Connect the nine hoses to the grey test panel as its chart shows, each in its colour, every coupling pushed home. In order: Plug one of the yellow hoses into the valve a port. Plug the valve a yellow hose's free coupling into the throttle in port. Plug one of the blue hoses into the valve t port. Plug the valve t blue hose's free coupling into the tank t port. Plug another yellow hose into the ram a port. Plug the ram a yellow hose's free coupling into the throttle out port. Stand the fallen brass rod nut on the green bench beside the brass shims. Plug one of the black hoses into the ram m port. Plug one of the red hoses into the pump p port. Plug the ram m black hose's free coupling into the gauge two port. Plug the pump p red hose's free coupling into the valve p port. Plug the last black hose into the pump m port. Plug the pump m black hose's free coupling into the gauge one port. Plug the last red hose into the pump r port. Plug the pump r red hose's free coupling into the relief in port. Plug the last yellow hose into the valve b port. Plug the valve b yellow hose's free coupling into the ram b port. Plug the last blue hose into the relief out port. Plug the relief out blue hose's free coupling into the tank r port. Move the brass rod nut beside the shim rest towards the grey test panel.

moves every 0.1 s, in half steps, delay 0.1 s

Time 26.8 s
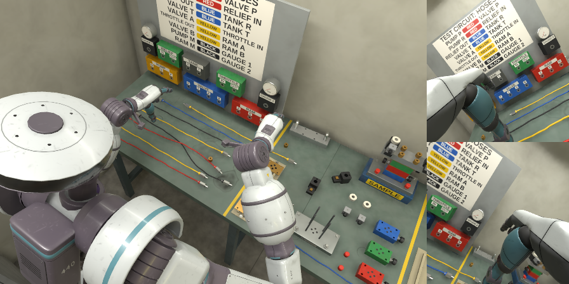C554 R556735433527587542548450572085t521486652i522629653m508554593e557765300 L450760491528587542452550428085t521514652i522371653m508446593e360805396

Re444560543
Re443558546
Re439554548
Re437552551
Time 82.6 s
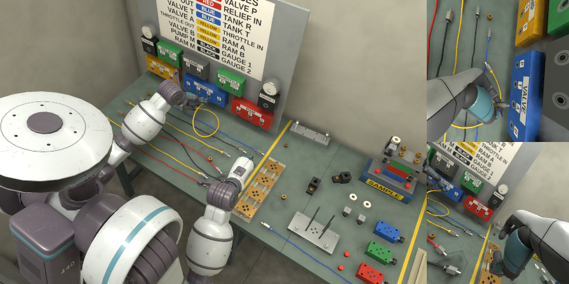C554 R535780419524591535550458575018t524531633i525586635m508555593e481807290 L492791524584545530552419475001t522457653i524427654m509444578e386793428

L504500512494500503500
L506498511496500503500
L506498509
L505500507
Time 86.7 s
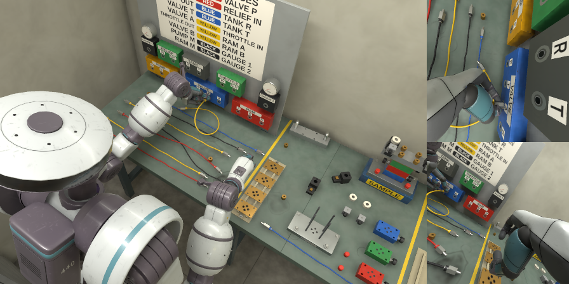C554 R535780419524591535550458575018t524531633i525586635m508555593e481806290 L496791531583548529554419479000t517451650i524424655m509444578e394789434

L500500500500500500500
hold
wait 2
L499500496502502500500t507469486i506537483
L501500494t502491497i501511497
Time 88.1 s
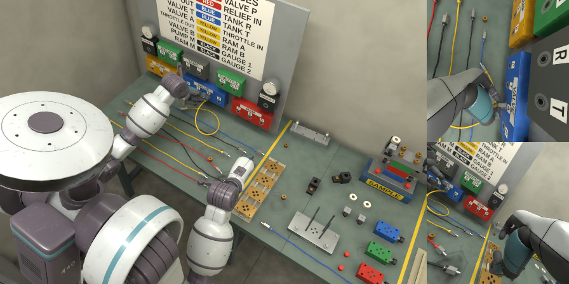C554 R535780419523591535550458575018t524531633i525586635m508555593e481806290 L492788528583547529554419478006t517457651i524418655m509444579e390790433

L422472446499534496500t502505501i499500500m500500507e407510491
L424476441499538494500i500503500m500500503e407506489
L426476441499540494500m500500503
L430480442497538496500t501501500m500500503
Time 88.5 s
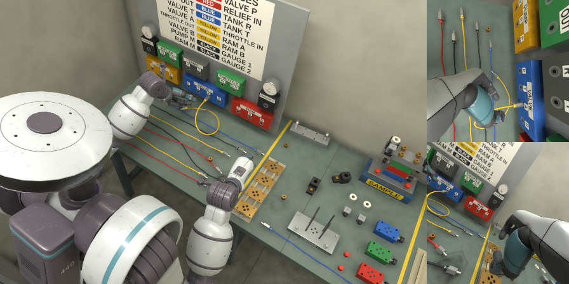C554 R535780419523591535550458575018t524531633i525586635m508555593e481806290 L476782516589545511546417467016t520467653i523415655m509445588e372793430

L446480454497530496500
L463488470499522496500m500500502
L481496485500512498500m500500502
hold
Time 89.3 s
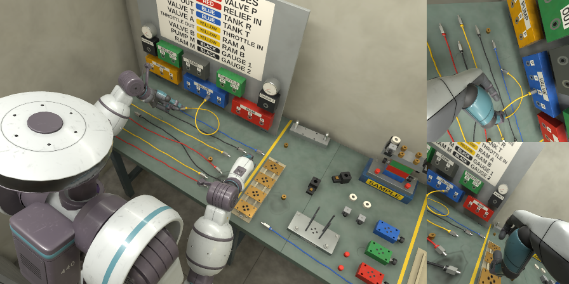C554 R535780419523591535550458575018t524531633i525586635m508555593e481807290 L464778505590542490535416459016t521467653i523417655m509445592e358793427

Lt500519503i499478502
Lt500534501i499464500
Lt501538497i500463496
Lt500528496i500476496
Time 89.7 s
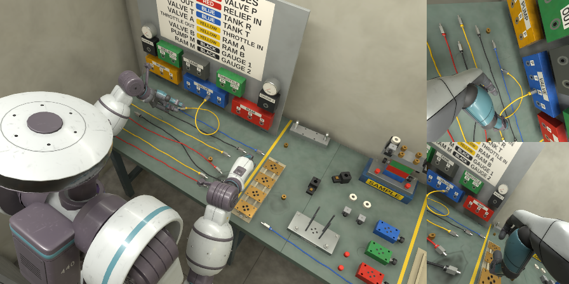C554 R535780419524591535550458575018t524531633i525586635m508555593e481807290 L464778505590542490535416459056t521493655i521387657m509445592e358793427

Lt500515497
hold
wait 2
Rt500499501i500501501
Rt500493509i498509511
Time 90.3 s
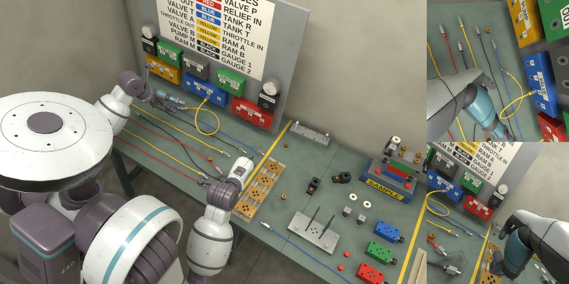C554 R535780419524591535550458575018t524531633i525586636m508555593e481807290 L464778505590542490535416459086t521514652i521371653m509445592e358793427

Rt500479518i496525518
Rt501467518i497532515
Rt498464509i499527506
Rt497476501i500518499
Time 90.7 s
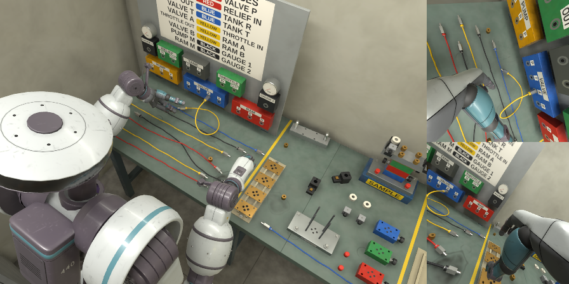C554 R535780419524591535550458575061t525504653i521616654m508555593e481807290 L464778505590542490535416459086t521514652i521371653m509445592e358793427

hold
hold
Ri500502500
hold
hold
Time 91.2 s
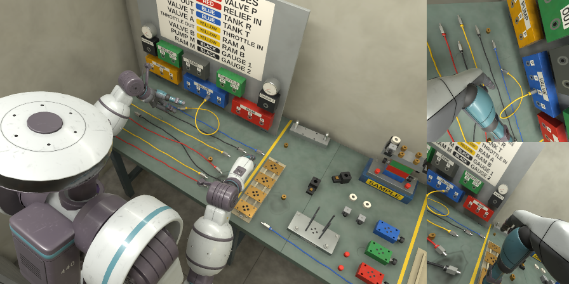C554 R535780419524591535550458575085t522487652i521629652m508555593e481807290 L464778505590542490535416459086t521514652i521371653m509445592e358793427

R491498508501504506500t500503501i500489502e509500505 L499500504505504505500t500492501i500503501
R480496515504508514500t500506501i500488502e518500513 L497502509510506513500t500488502i500506502
R469496523506514523500t500509501i500490501e513502528 L498504512517508518500t500487501i500509502
R462498528505518530500t500510500i500493500e505506544 L498510514522510523500t500489500i500510501
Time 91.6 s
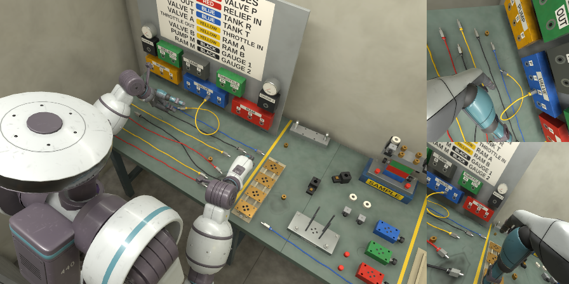C554 R532780420520591536554459573077t522490653i521620655m508555593e483806292 L464779505588546489537419455077t521507653i522373654m509445592e357792429

R459492533505518532500t500510500i500492500e512504551 L497506517524512524500t500490500i500511500
R459494533503518532500t500510500i500490500e526500547 L497508517524512524500t500490500i500510500
R459494533503518532500t500511500i500489500e534498545 L499508516524512524500t500491498i500510500
R461496533503518534500t500511500i500489500e538496547 L499508516525512526500t501490491i500510496
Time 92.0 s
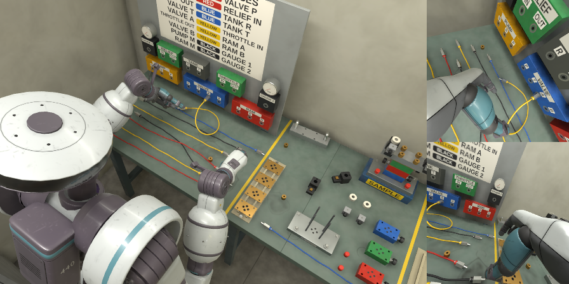C554 R523779427504593537572471564059t522503653i522610655m508555593e485807301 L462781509577563492546435439056t521493653i522388655m509445592e353786436

R461498533501518534500t500511500i500489500e538494549 L499510516523514527500t502489484i500510491
R461496533499516535500t499511500i500489500e540492550 L499510516523516527500t502490483i501509487
R459494533499516535500t500510500i501489500e540490550 L499510518523516527500i503508484
R460496531497514535500t500509500i501489500e538488549 L499510516521516527500t501494495i503509489
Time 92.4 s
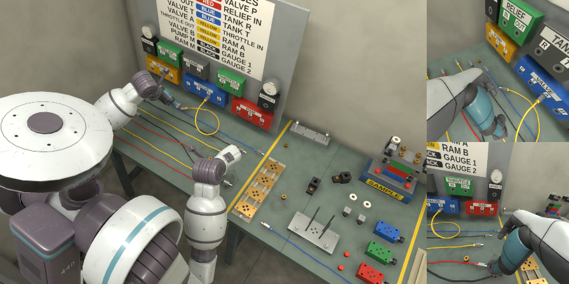C554 R514778434486591539585490552038t522516653i522596655m508555593e493806311 L461784513562578496549457424034t524478638i522402646m509445592e351781443

R462496530497514535500t500509500i500495500e536486549 L499508516518518525500t500494498i502509494
R462496530496514535500t500510500i500495500e536486547 L499510516516518526500t500497499i500504499
R462498530496512537500t500499500e534486547 L499512516515520528500t500495500i500504500
R462496530496512537500t500504499i501490499m500500498e533484543 L499508518513522528500t500500501
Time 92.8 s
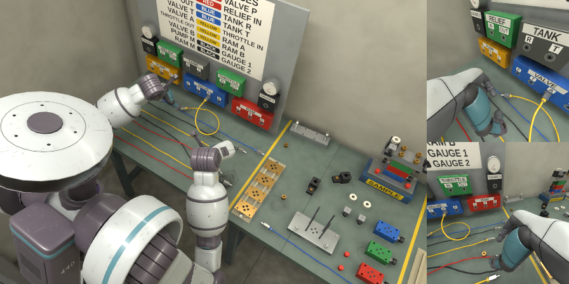C554 R505777440470587540589511543024t521526653i522587655m508555593e500803321 L460786516547588500546476415023t524472633i525412635m509445592e350775449

R464498530494512535500t500501500i500498500m500500501e533484539 L499512518509522529500t501492497i502513496m500501498
R466496530494510535500t500505500m500500501e530482538 L499508518507522529500t500500499i500502500m500501500
R466498528492508536500t500500501i500502500m500500501e530482534 L501510516504524528500t500498500i500500501
R466498528492508538500t500506499i501494499m500500498e529482530 L501514518504524528500t501492498i501506498m500500499
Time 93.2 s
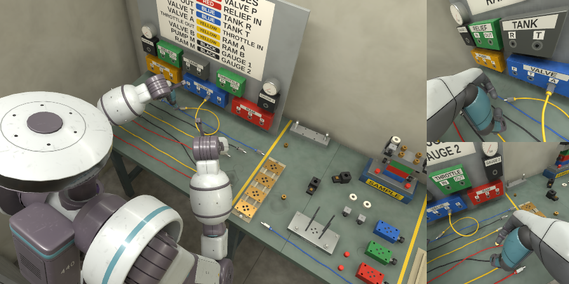C554 R496776446452578540587536534017t522530653i523581655m509554592e507800330 L459789520527596502535492407014t524468632i526420633m509446592e351768456

R466498528492508538500t500502500i500501500m500499500e528482526 L506522523504522528500t500501501i500498501m500500501
R468500527492508536500m500500501e528484522 L511536531504522528500t500499500i500499500
R470500527492506536500m500500501e529484520 L523554541505516519500t499504501i499494502
R470500525492504538500e529484516 L530568548504508510500
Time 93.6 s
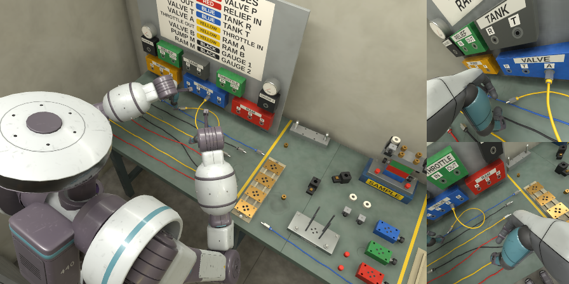C554 R487775453433564539574563524014t522533653i523582654m509554593e513796336 L459794526504600502517501402013t524466633i526419635m509446593e354763461

R470500525492504536500e523486515 L529562540
R472500525491504534500e514490514 L521542527
R477500518494504527500e508492509 L510520513
R483500511497502519500e505496503
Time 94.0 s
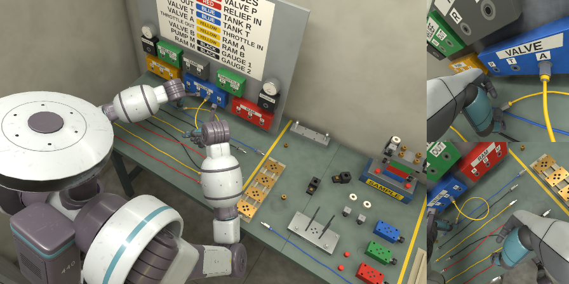C554 R480775458420547538556581516015t522533653i523583655m509554593e517793340 L464806534499600503513503401016t524467633i526416635m509446593e362765461

R491498506500502510500e504498501
Re502500500
R502500500500500500500
hold
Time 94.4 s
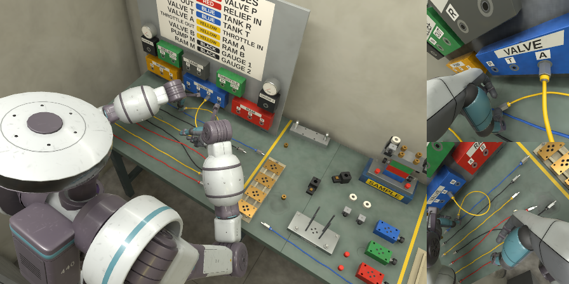C554 R477775459417540538548586514015t522533653i523583655m509554593e518793340 L464807535499600503514503401016t524467633i526416635m509446593e362765461

hold
L500506500500502500500
L500510498
L500512498500502500500
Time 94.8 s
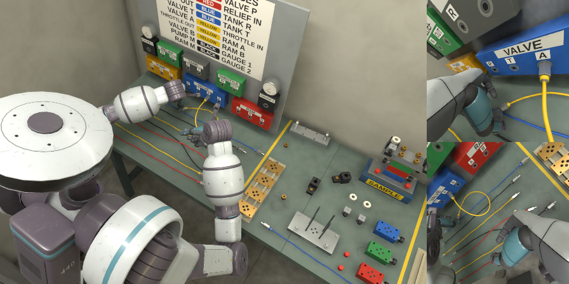C554 R477774459417541538549586514015t522533653i523583655m509554593e518793341 L465807535500600503513503401016t524467633i526416635m509446593e362765461

L500512500500502500500
L500512500500502500500
L500512498
L500510498
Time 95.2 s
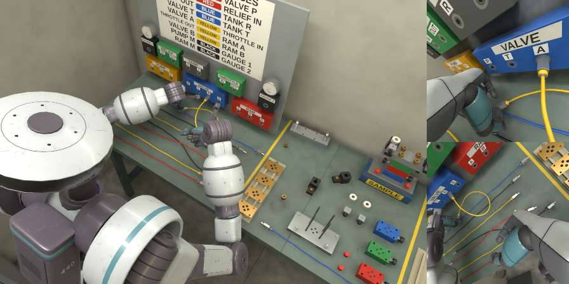C554 R477774459417541538549586514015t522533653i523583655m509554593e518793341 L464810535499600503512503401016t524467633i526416635m509446593e361766460

L500510498
L500512500
L500512500
L502512500
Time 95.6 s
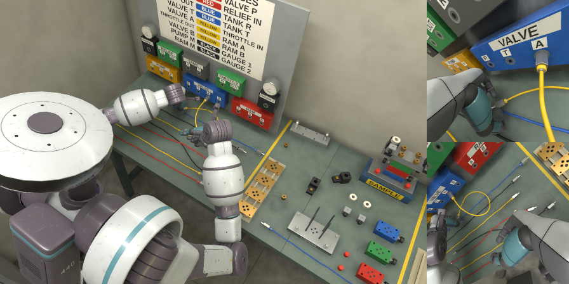C554 R477774459417541538549586514015t522533653i523583655m509554593e518793341 L464812534500600503512503401016t524467633i526416635m509446593e361767460

L502512500
L500512500
L500510500
L500510500
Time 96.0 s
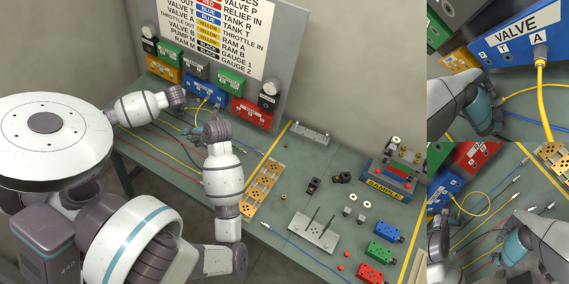C554 R477774459417541538549586514015t522533653i523583655m509554593e518793341 L465815534500600503512503401016t524467633i526416635m509446593e362768459

L500512500
L500500500
Lt501500502
hold
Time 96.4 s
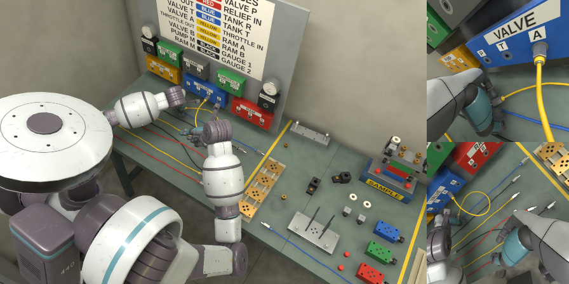C554 R477774459417541538549586514015t522533653i523583655m509554593e518793340 L464816534500600503512503401015t524467632i526416635m509446593e362768459

hold
hold
hold
hold
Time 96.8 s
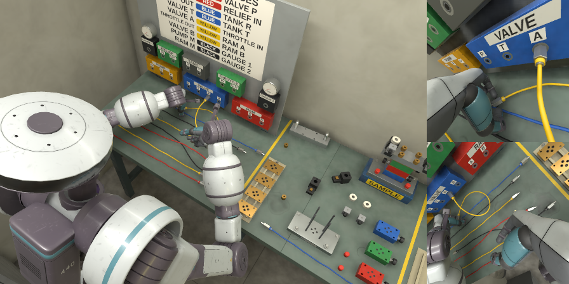C554 R477774459417541538549586514015t522533653i523583655m509554593e518793341 L465815534500600503511503401015t524467633i526416635m509446593e362768459

L500508500
L500512500
L500500500
Lt500501501
hold
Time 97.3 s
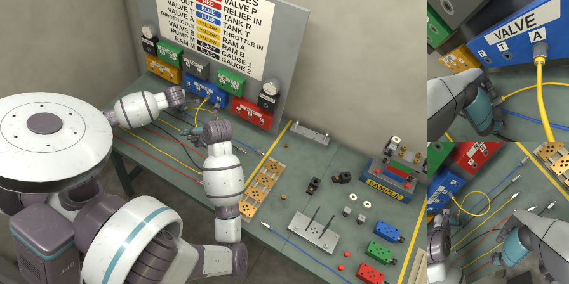C554 R477774459417541538549586514015t522533653i523583655m509554593e518793340 L464815534500600503511503401015t524467634i526416635m509446593e362768459

hold
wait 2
L500500502500502500500t500498500i500501500
Lt500495500i501505500
hold
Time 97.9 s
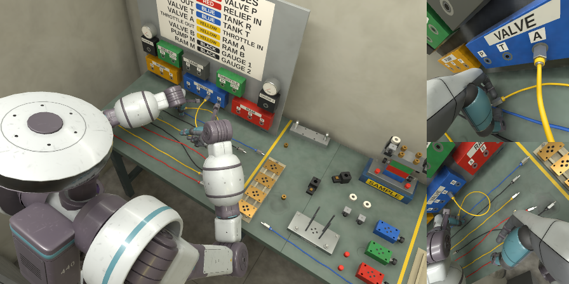C554 R477774459417541538549586514015t522533653i523583655m509554593e518793341 L465815534500600503511503401016t524467633i526417635m509446593e362768459

Li501505500
Li500505500
Li500505500
L500502500t500498500i500499500
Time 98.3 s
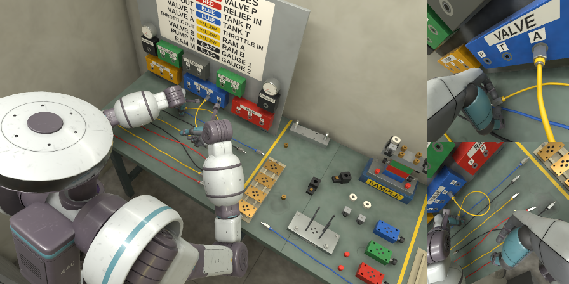C554 R477774459417541538549586514015t522533653i523583655m509554593e518793341 L465815535500600503511503401008t524463634i527423635m509446593e361768459

Lt500497500
Lt500496500
Lt500495500
hold
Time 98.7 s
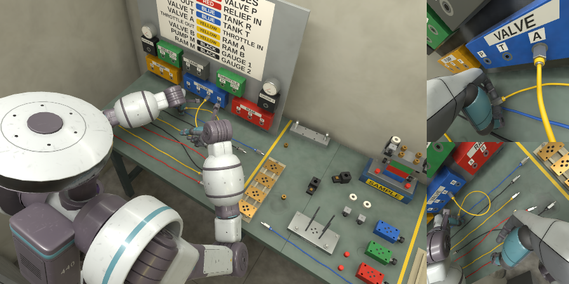C554 R477774459417541538549586514015t522533653i523583655m509554593e518793341 L465815534500600503511503401006t524461634i527422635m509446593e361768459

Lt500496500
Lt500496500
Lt500500499
Lt500498498i500504499m500500499
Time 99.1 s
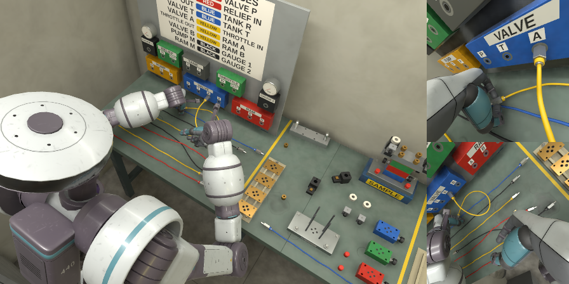C554 R477774459417541538549586514015t522533653i523583655m509554593e518793341 L465815534500600503511503401003t525457634i527421635m509446593e361768459

Lt500494496i501508497m500500496
Lt501491495i502511495
Lt501491496m500500496
Lm500500496
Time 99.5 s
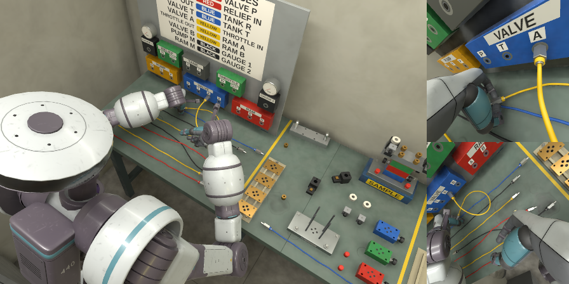C554 R477774459417541538549586514015t522533653i523583655m509554593e518793341 L465816535500600503511503401001t524456632i527424635m509446590e361768459

Lm500500496
L500490500m500500496
L500476500m500500496
L500458498
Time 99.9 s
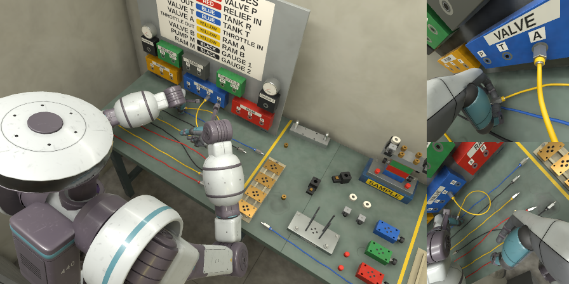C554 R477774459417541538549586514015t522533653i523583655m509554593e518793341 L465816534500600503511503401000t524456632i527424635m509446585e361768459

L499446496m500500496
L497442482504508497500
L492450461508518497500e452486502
L487462443509524494500m500498498e432488495
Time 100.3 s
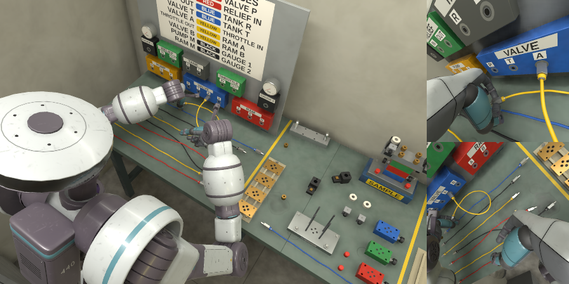C554 R477774460417541538549586514015t522533653i523583655m509554593e518793341 L465804533501600505508505400000t524456632i527424635m509446580e360766460

L487466441509526494500
L487474443509528494500
L489476447511528492500
L490484449511528492500
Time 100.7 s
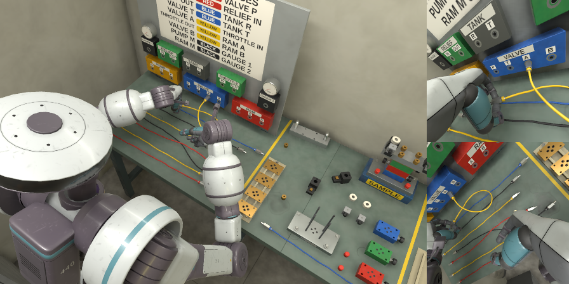C554 R477774459417541538549586514015t522533653i523583655m509554593e518793340 L463797523505599511493511401001t524456632i527424635m509444578e345763458

L490488451509528492500
L488490453509528492500e435476488
L488490453511528494500e436472490
L489490455511528494500
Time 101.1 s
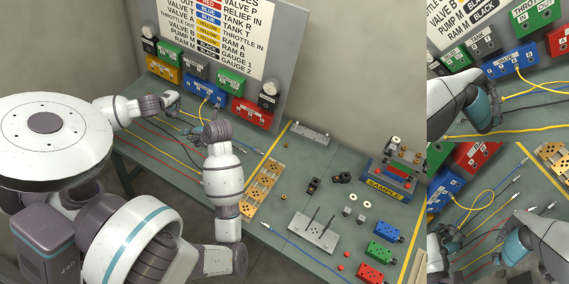C554 R477774459417541538549586514015t522533653i523583655m509554593e518793340 L461794511514597518471522407001t524456632i527424635m509444578e332760455

L491492455509528492500
L489490457509528492500
L489492457509528492500
L489492455511528492500
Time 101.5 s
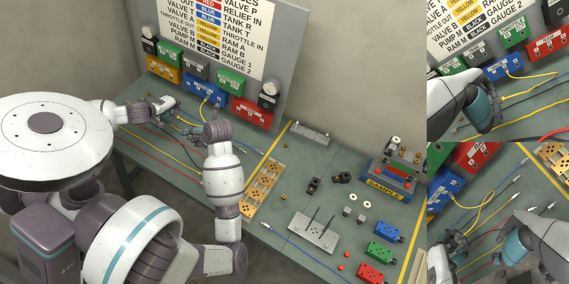C554 R477774459417541538549586514015t522533653i523583655m509554593e518793341 L459791501522595523453531417001t524456632i527424635m509444578e319755452

L491490455511528492500
L489490457511528492500
L489492457509528492500
R491504506 L489492457509528492500e458458491
